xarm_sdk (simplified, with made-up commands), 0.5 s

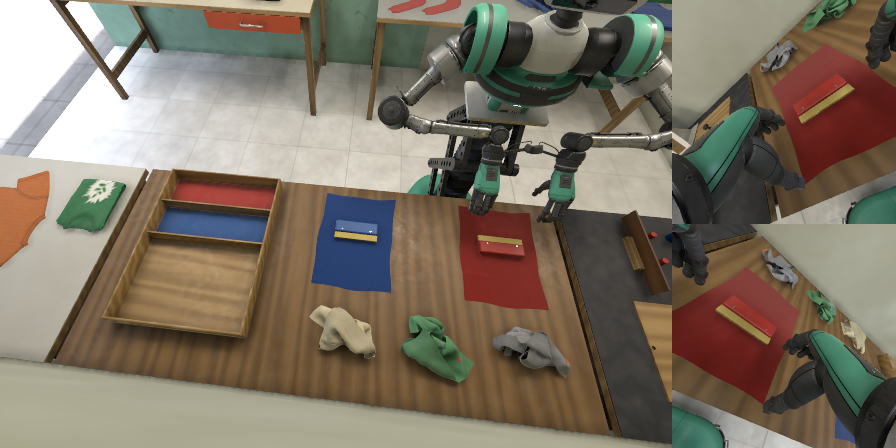R 359 -91 106, 0 1 -100, 100 0 0, 88, tips 15 -5 124, 21 98 126, 4 98 126, -13 99 122, -28 99 105. L 363 99 110, 1 0 -100, -100 -1 -1, 88, tips 15 5 124, 21 -98 125, 4 -98 125, -13 -98 122, -27 -95 107. Base. Camera 976 -518 962, -47 -5 -88, -12 99 1
right.set_servo_cartesian([358.8, -90.8, 105.8, -179.8, -0.4, 90.1])
right.set_gripper_position(778)
right.move_thumb(15.1, -5.0, 124.4)
right.move_index(20.8, 97.9, 125.7)
right.move_middle(4.3, 97.8, 125.7)
right.move_ring(-12.7, 98.8, 121.8)
right.move_little(-27.8, 98.8, 105.3)
left.set_servo_cartesian([363.3, 99.2, 110.3, -179.5, -0.2, -89.7])
left.set_gripper_position(782)
left.move_thumb(15.2, 5.1, 124.4)
left.move_index(21.3, -98.4, 125.4)
left.move_middle(4.0, -98.0, 125.3)
left.move_ring(-12.5, -98.4, 121.8)
left.move_little(-27.3, -95.5, 106.7)
base.move(0.0, 0.0, 0.0)

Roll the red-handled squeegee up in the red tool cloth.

right.set_servo_cartesian([358.9, -91.7, 96.2, -179.7, -1.3, 91.9])
right.set_gripper_position(567)
right.move_thumb(15.2, 8.8, 124.6)
right.move_index(20.7, 85.2, 125.8)
right.move_middle(4.4, 84.5, 125.7)
right.move_ring(-12.7, 85.4, 121.8)
right.move_little(-27.9, 86.2, 109.3)
left.set_servo_cartesian([361.9, 99.3, 100.4, -179.6, -1.2, -91.3])
left.set_gripper_position(547)
left.move_thumb(15.3, -9.4, 124.5)
left.move_index(21.3, -83.7, 125.5)
left.move_middle(4.0, -83.2, 125.3)
left.move_ring(-12.5, -85.0, 121.8)
left.move_little(-27.6, -79.8, 109.4)
